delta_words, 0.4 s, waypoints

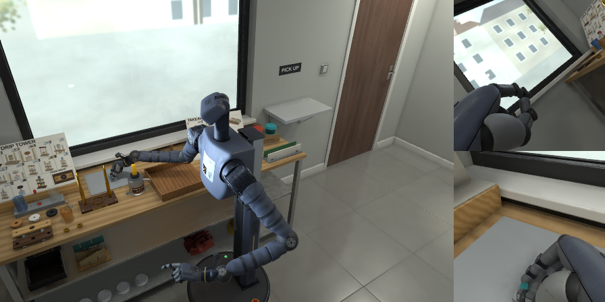R -714 1185 1658, -44 81 -39, -66 0 75, 0, tips 15 35 125, 17 57 126, 7 44 66, -10 41 59, -21 40 54. L -221 1178 901, -75 66 -1, 66 75 -6, 0, tips 33 -78 94, 28 -110 121, 6 -40 64, -10 -37 59, -22 -38 54. Base. Camera 2041, 0 51 86, 100 -1 0

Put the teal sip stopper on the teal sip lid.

R up 15 tipaway 0 open 1t501508498i501491497m500500500r499501499l500501499 L right 0t500501501i500500500m500500500r500500500l500500500 B500500500
